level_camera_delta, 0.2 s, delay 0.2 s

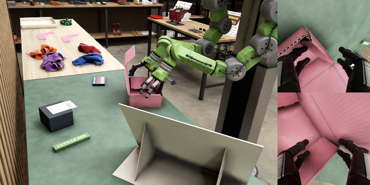R 16 558 1334, -55 83 -6, -74 -46 49, 80, tips 18 -48 147, 18 48 147, -18 48 147, -18 -50 146. L 71 557 1141, -50 85 -19, -42 -43 -80, 84, tips 18 48 147, 18 -52 146, -18 -48 146, -18 48 146. Base. Camera 637, 2 43 90, 100 -4 0

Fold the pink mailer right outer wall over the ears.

R499500496509490502501t500499500i500500500m500500500r500502501 L494497499488512500482t500501500i500508501m500500500r500500500 B500500500
